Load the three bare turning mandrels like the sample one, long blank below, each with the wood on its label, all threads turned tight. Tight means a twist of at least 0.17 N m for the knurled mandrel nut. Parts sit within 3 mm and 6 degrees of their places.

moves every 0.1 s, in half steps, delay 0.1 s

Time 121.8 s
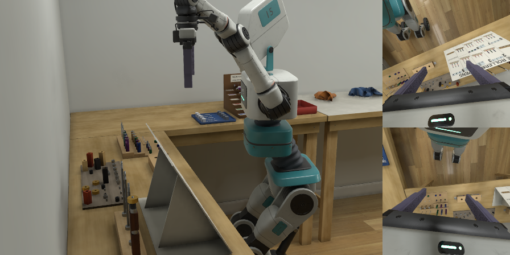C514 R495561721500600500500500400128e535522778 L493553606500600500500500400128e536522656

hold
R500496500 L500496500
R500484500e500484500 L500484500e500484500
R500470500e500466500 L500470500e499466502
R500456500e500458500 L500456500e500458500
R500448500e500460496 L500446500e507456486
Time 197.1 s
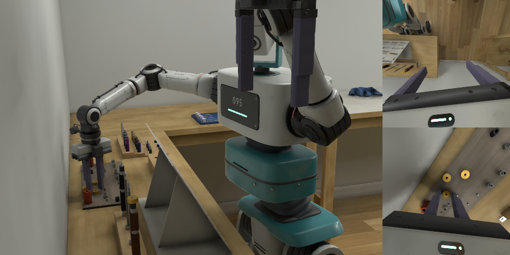C514 R410647608500600500572500570035e460556659 L525526416500600500542500409128e543495479

hold
hold
R500498500
R500484500
R504464497500496500500e504484504
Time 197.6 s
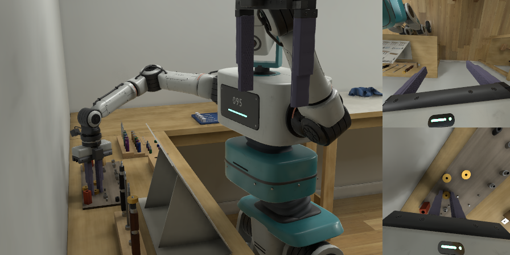C514 R410646608500600500572500570024e460556660 L525526416500600500542500409128e543495479

R518442487500482500500e506474505
R536426473501464498500
R552424459501446498500
R561430450500434500500
R563434447500428500500
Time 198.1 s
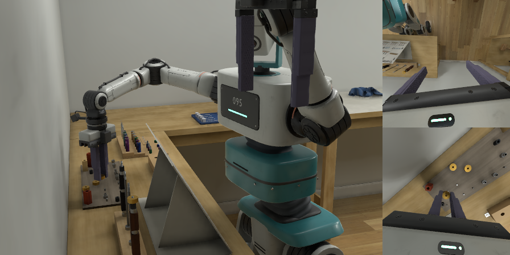C514 R420628600499600500540500592024e462550662 L525526416500600500542500409128e543495479

R560432443499426497500
R553430439499426497500e488466474
R544428435501428498500
R534426432501428498500
R525428428501428498500
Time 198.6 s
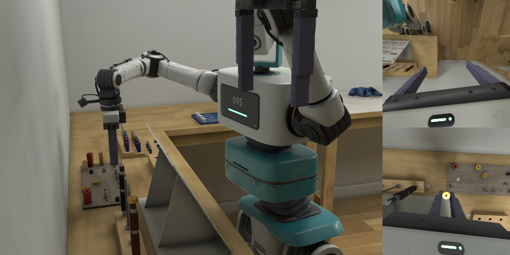C514 R434608583500600500471499596024e458542654 L525526416500600500542500409128e542495479

R522434421498426499500
R526442417498424499500e482464430
R535460413500424500500e482468424
R541476415500428500500e483480427
R534492437498446499500e488492444
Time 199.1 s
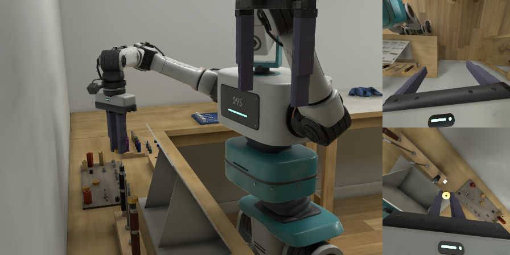C514 R442595560500600501416499554024e453533634 L525526415500600500542500409128e543495479

R523500460498466499500
R512502481498484499500
hold
hold
hold
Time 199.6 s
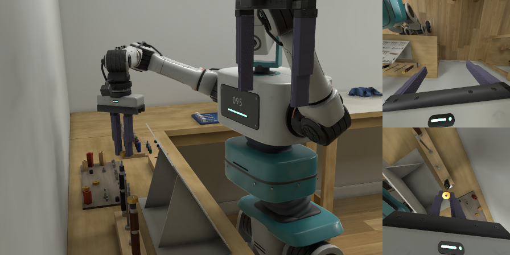C514 R446595555500600500408500540024e452533629 L525526416500600500542500409128e543495479

hold
hold
R499502502
hold
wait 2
R497502492
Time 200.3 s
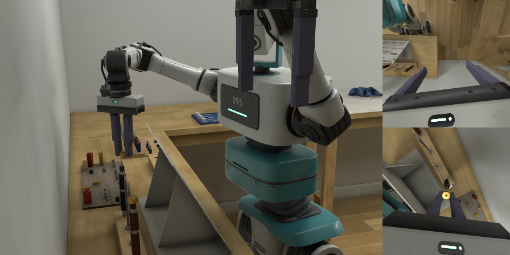C514 R445595555500600500409500540024e452533630 L525526416500600500542500409128e543495479

R492504485
R491508482
R494512486499500502500
R497514492
R499516497
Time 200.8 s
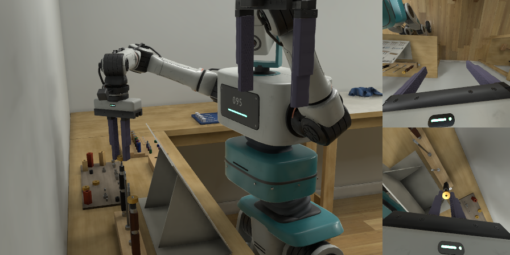C514 R444598551500600500409500540024e451534626 L525526416500600500542500409128e543495479

R500516500
R500516500500508500500
R500508500500544500500e502494501
R500504500500584500500e505484498
R500504500500604500500
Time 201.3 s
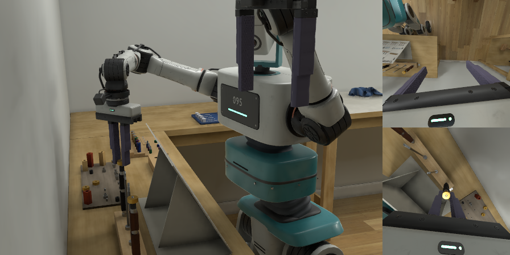C514 R444601551500600500426500567024e451534626 L525526416500600500542500409128e542495479

R500504500500606500500e505486498
R500504500500606500500
R500504500500608500500e507482499
R500504500500608500500
R500504500500606500500e508480497
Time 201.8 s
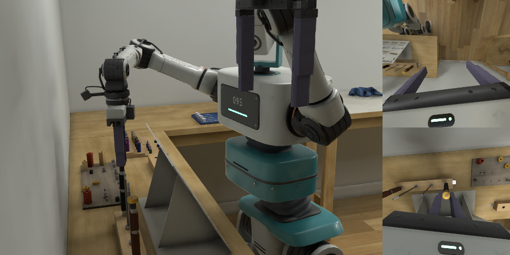C514 R444601551500600500508500600024e453530626 L525526416500600500542500409128e543495479

R500504500500606500500
R500504500500608500500e510480498
R500504500500608500500
R500504500500606500500e511480496
R500504500500606500500
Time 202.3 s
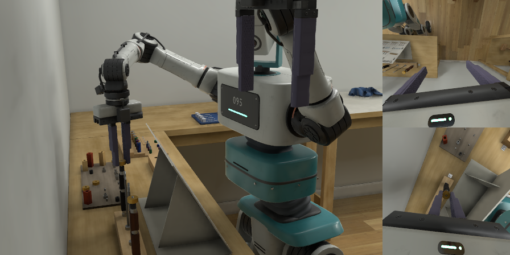C514 R444601551500600500592500538024e455524625 L525526416500600500542500409128e543495479

R500504500500606500500e512478495
R500504500500608500500
R500504500500608500500e513476491
R500504500500606500500
R500504500500606500500e516474490
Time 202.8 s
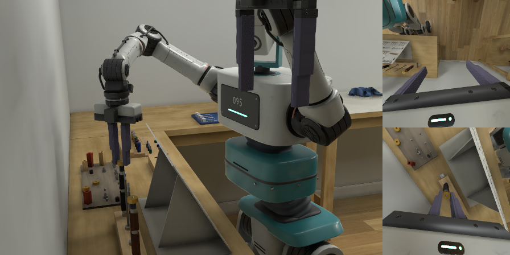C514 R444601551500600500582500443024e459518623 L525526416500600500542500409128e543495479

R498504499500606500500e510484494
R498504499500606500500
R498504499500606500500e497504501
R498504499500606500500
R500504500500608500500e497504501
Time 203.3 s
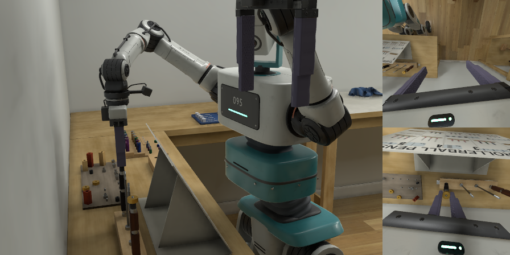C514 R444601551500600500496500400024e460516622 L525526416500600500542500409128e543495479

R500504500500608500500
R500504500500606500500e497502501
R500504500500606500500
R500504500500606500500
R500504500500600500511
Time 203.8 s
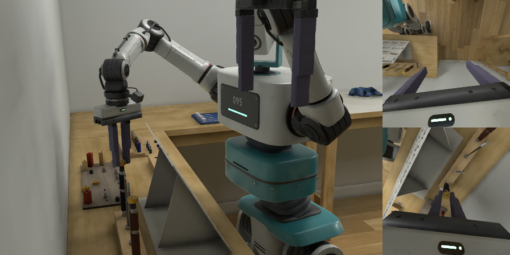C514 R444601551500600500413500450024e461514622 L525526416500600500542500409128e542495479

R499504502500562500500
R499504502500522500500
hold
hold
hold
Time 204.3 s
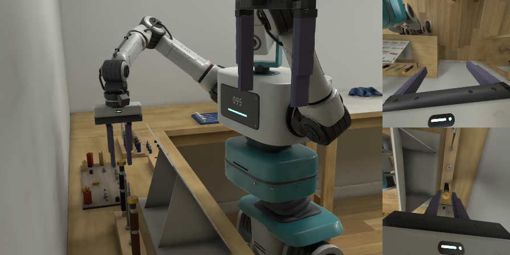C514 R444601552500600500403500476035e462513621 L525526416500600500542500409128e542495479

R501498498500492500500
R501500498500454500500e496506503
R501500498500414500500
R500500500500396500500
R500500500500394500500e484526510
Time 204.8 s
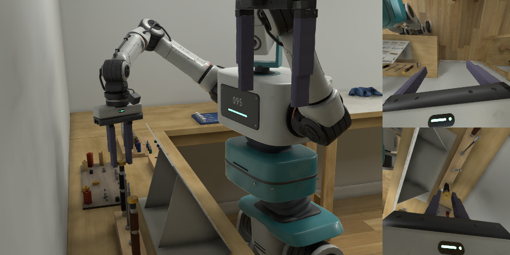C514 R444601551500600500429500430035e460517623 L525526416500600500542500409128e543495479

R500500500500394500500
R500500500500392500500e486522506
R498500499500392500500
R500502500500394500500
R500502500500394500500e490520502
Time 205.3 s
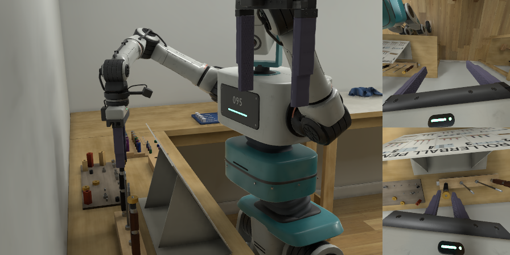C514 R444601551500600500521500402035e456523625 L525526416500600500542500409128e542495479

R500500500500392500500
R500498500502392501500
R500500500502394501500e492518503
R500500500500394500500
R500500500500392500500e492518503
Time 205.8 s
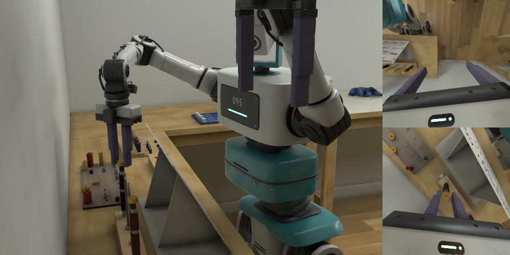C514 R444601551500600500594500466035e453529626 L525526416500600500542500409128e543495479

R500500500500392500500
R500502500500394500500e494516504
R500502500500394500500
R500500500500392500500e496512500
R500500500500392500500
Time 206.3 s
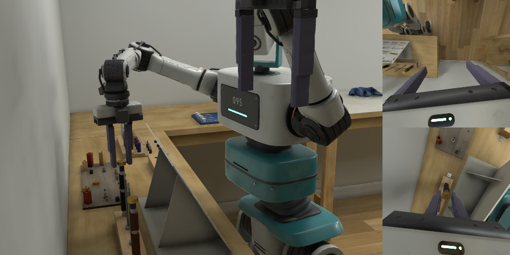C514 R444601551500600500578500562035e451533626 L525526416500600500542500409128e543495479

R500500500500394500500
R500500500500394500500e496514500
R500500500500392500500
R500500500500392500500
R500500500500394500500e496512500
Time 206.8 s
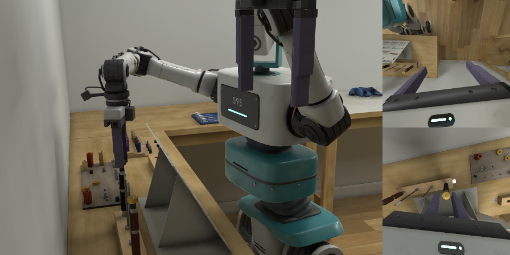C514 R444601551500600500489500599035e450538626 L525526416500600500542500409128e543495479

R498500499500394500500
R500500500500392500500
R500502500500392500500e497510501
R500500500500400500465
R500498500500434500500
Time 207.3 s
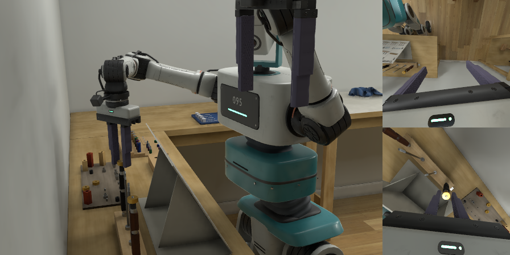C514 R444601551500600500411500545035e449541626 L525526416500600500542500409128e542495479

R500500500500472500500
hold
hold
R500500500500500500500
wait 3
R500500500500546500500
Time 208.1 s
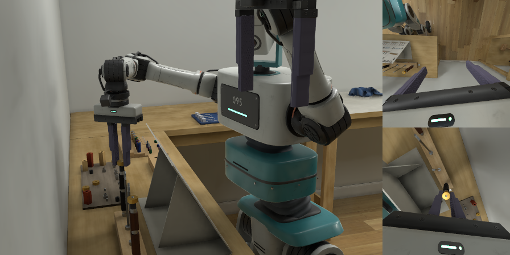C514 R444601551500600500406500533024e449542626 L525526416500600500542500409128e542495479

R500500500500590500500e504488502
R500500500500606500500
R500500500500608500500e505484503
R500500500500608500500
R500500500500608500500
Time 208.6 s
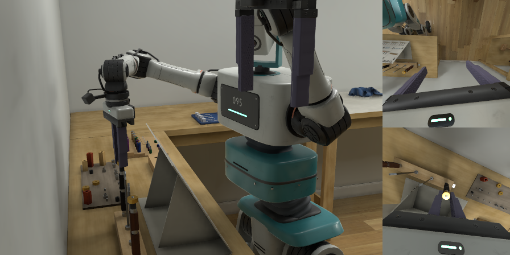C514 R444601551500600500472500596024e450538626 L525526416500600500542500409128e543495479

R500500500500608500500e505484503
R500500500500608500500
R500500500500608500500
R500500500500608500500e506482501
R500500500500608500500
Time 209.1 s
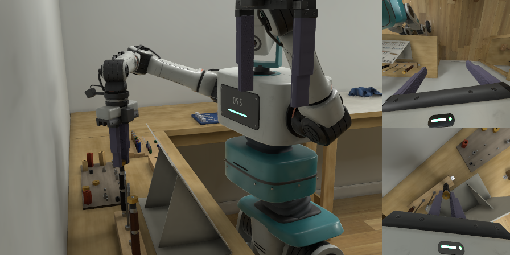C514 R444601551500600500567500575024e451534626 L525526416500600500542500409128e543495479

R500500500500608500500
R500500500500608500500e506482496
R500500500500608500500
R500500500500608500500e508480497
R500500500500608500500
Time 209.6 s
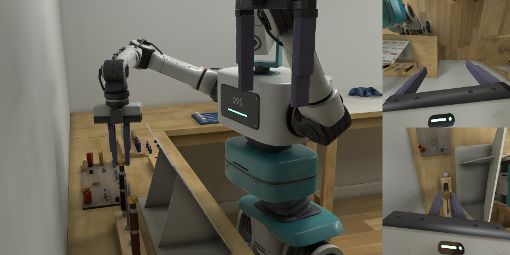C514 R444601551500600500598500482024e453530626 L525526416500600500542500409128e543495479

R500500500502608501500e509480496
R500500500500606500500
R500500500500606500500e511478496
R498500499500608500500
R498500499500608500500
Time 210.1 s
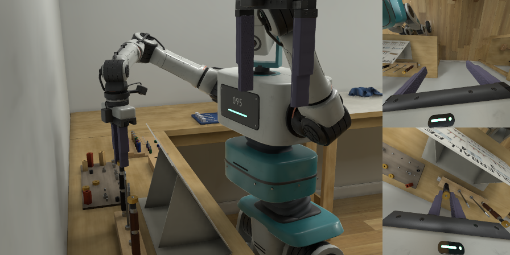C514 R444601551500600500537500407024e455524625 L525526416500600500542500409128e543495479

R498500499500608500500e513476493
R500500500500608500500
R500500500500608500500e515474492
R500500500500608500500
R500500500500608500500
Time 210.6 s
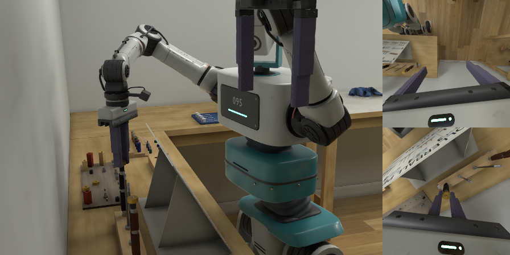C514 R444601551500600500440500420024e459518623 L525526416500600500542500409128e543495479

R500500500500608500500e517472488
R500500500500600500510
R500500500500562500500
R499500502500522500500
hold
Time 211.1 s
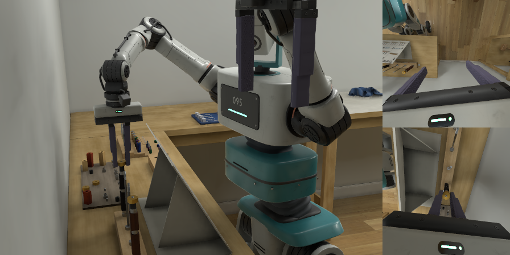C514 R444601551500600500403500476034e462513621 L525526416500600500542500409128e543495479

R500500500
hold
R500500500500492500500
R500500500500456500500
R500500500500416500500e488518505
R500502500500396500500
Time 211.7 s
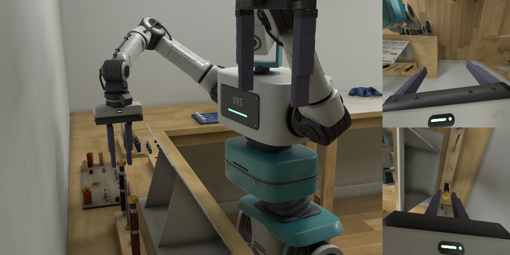C514 R444601551500600500411500454034e460516622 L525526416500600500542500409128e543495479

R500500500500392500500
R500500500500392500500e486524506
R498500499500394500500
R500500500502394501500
R500500500500394500500e488520505
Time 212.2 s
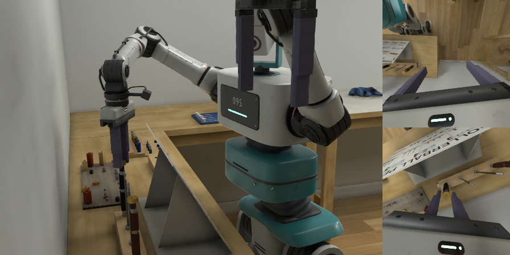C514 R444601551500600500491500400034e456523624 L525526416500600500542500409128e543495479

R500500500500392500500
R500500500500392500500
R500502500500394500500e492518503
R500502500500394500500
R502500501500392500500
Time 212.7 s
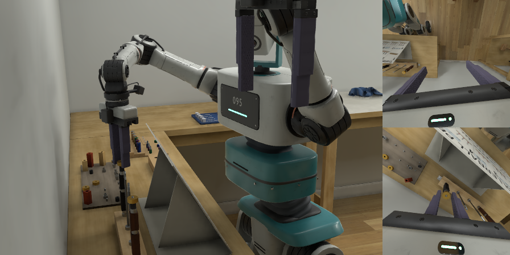C514 R444602551500600500580500440034e454528626 L525526416500600500542500409128e543495479

R500500500502392501500e493516501
R500500500500394500500
R500500500500394500500e495514502
R500500500500392500500
R500500500500392500500
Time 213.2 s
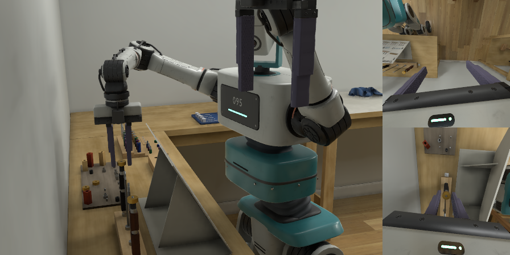C514 R444602551500600500593500536034e452533626 L525526416500600500542500409128e543495479

R500500500500394500500e495514502
R500500500500394500500
R500500500500392500500e496512500
R498500499499392502500
R500500500500392500500
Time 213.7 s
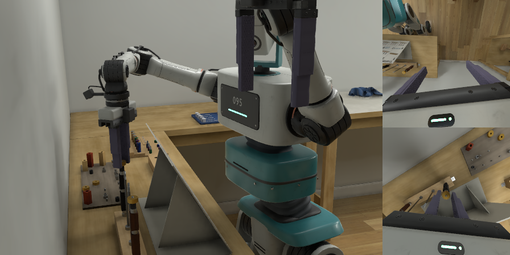C514 R444601551500600500519500598034e450537626 L525526416500600500542500409128e543495479

R502500501500394500500e496512498
R500500500500394500500
R500500500500392500500e497510501
R500500500500392500500
R500500500500400500466
